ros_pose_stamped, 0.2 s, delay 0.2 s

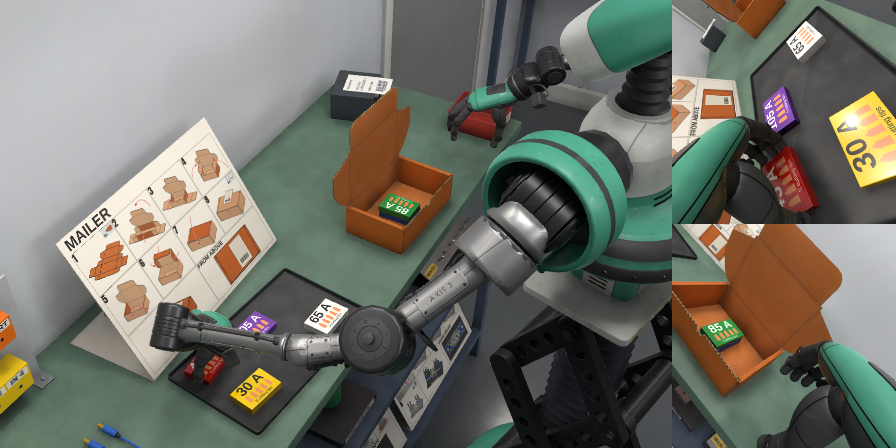R 422 -213 1023, 12 10 -99, 81 57 15, 71, tips 15 4 125, 21 90 126, 4 90 125, -13 90 122, -28 91 108. L 431 516 904, 14 5 -99, -28 96 1, 72, tips 15 -2 124, 21 -89 126, 4 -89 126, -13 -87 122, -26 -85 110. Base. Camera -399 1046 2043, 53 -54 -65, -72 -70 -1
right_pose: {position: {x: 0.4223, y: -0.2127, z: 1.0231}, orientation: {x: 0.459, y: 0.885, z: 0.071, w: 0.029}}
right_gripper: {position: 0.0709}
right_thumb: {thumb_x: 0.0151, thumb_y: 0.0038, thumb_z: 0.1246}
right_index: {index_x: 0.0211, index_y: 0.0898, index_z: 0.1256}
right_middle: {middle_x: 0.0042, middle_y: 0.0896, middle_z: 0.1251}
right_ring: {ring_x: -0.0128, ring_y: 0.0900, ring_z: 0.1216}
right_little: {little_x: -0.0278, little_y: 0.0914, little_z: 0.1085}
left_pose: {position: {x: 0.4314, y: 0.5155, z: 0.9037}, orientation: {x: -0.142, y: 0.987, z: 0.015, w: 0.073}}
left_gripper: {position: 0.0718}
left_thumb: {thumb_x: 0.0151, thumb_y: -0.0024, thumb_z: 0.1244}
left_index: {index_x: 0.0208, index_y: -0.0894, index_z: 0.1256}
left_middle: {middle_x: 0.0041, middle_y: -0.0891, middle_z: 0.1255}
left_ring: {ring_x: -0.0126, ring_y: -0.0868, ring_z: 0.1216}
left_little: {little_x: -0.0263, little_y: -0.0851, little_z: 0.1103}
base: {forward: 0.0000, left: 0.0000, turn_left: 0.000}

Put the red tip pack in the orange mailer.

right_pose: {position: {x: 0.4221, y: -0.2129, z: 1.0231}, orientation: {x: 0.459, y: 0.885, z: 0.071, w: 0.029}}
right_gripper: {position: 0.0708}
right_thumb: {thumb_x: 0.0151, thumb_y: 0.0039, thumb_z: 0.1246}
right_index: {index_x: 0.0211, index_y: 0.0901, index_z: 0.1256}
right_middle: {middle_x: 0.0042, middle_y: 0.0901, middle_z: 0.1256}
right_ring: {ring_x: -0.0128, ring_y: 0.0902, ring_z: 0.1216}
right_little: {little_x: -0.0278, little_y: 0.0914, little_z: 0.1086}
left_pose: {position: {x: 0.4313, y: 0.5155, z: 0.9038}, orientation: {x: -0.143, y: 0.987, z: 0.015, w: 0.072}}
left_gripper: {position: 0.0539}
left_thumb: {thumb_x: 0.0176, thumb_y: -0.0463, thumb_z: 0.1177}
left_index: {index_x: 0.0200, index_y: -0.0664, index_z: 0.1239}
left_middle: {middle_x: 0.0040, middle_y: -0.0765, middle_z: 0.1240}
left_ring: {ring_x: -0.0126, ring_y: -0.0843, ring_z: 0.1216}
left_little: {little_x: -0.0273, little_y: -0.0869, little_z: 0.1092}
